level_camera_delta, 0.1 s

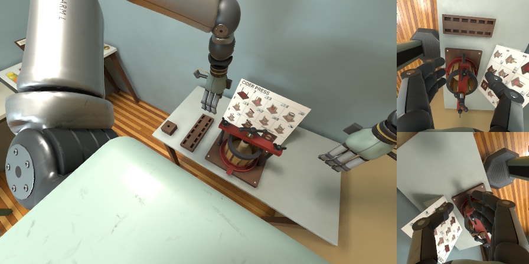R 463 430 168, -1 100 0, -81 -1 -59, 36, tips 0 -27 145, 23 26 147, 0 26 146, -23 26 146. L 71 425 418, 1 100 0, 52 -1 85, 78, tips 0 54 145, 23 -42 147, 0 -42 147, -23 -41 147. Base. Camera 801, 0 85 53, 100 0 0

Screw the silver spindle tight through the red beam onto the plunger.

R500500500500500500499t500500500m500500500r500501500 L453499528500504501501t500500500i500499500m500499500r500499500 B500500500
